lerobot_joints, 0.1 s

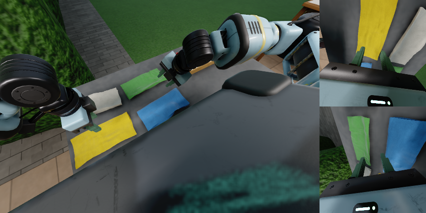R joints 113 66 -90 137 62 -70 -33, 451 -228 927, 47 17 -87, -82 -28 -50, 44. L joints 114 31 -85 119 89 -94 -2, 405 91 932, 1 -1 -100, 100 -1 1, 45. Torso joints 399. Base. Head -31 61. Camera 173 -35 1285, 42 -25 -87, -52 -85 0
{"right_j1.pos": 113.2, "right_j2.pos": 66.2, "right_j3.pos": -90.2, "right_j4.pos": 137.3, "right_j5.pos": 61.7, "right_j6.pos": -70.3, "right_j7.pos": -33.1, "right_grip.pos": 40, "left_j1.pos": 114.2, "left_j2.pos": 31.0, "left_j3.pos": -84.5, "left_j4.pos": 119.5, "left_j5.pos": 89.2, "left_j6.pos": -94.2, "left_j7.pos": -2.3, "left_grip.pos": 41, "t1.pos": 398.6, "forward.pos": 0.0, "left.pos": 0.0, "turn_left.pos": 0.0, "pan.pos": -31.3, "tilt.pos": 60.8}

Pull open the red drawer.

{"right_j1.pos": 113.2, "right_j2.pos": 67.5, "right_j3.pos": -90.2, "right_j4.pos": 137.3, "right_j5.pos": 62.2, "right_j6.pos": -69.7, "right_j7.pos": -35.2, "right_grip.pos": 40, "left_j1.pos": 114.3, "left_j2.pos": 30.2, "left_j3.pos": -84.3, "left_j4.pos": 119.8, "left_j5.pos": 89.5, "left_j6.pos": -94.4, "left_j7.pos": -1.3, "left_grip.pos": 41, "t1.pos": 398.6, "forward.pos": 0.0, "left.pos": 0.1, "turn_left.pos": 0.0, "pan.pos": -31.3, "tilt.pos": 60.8}
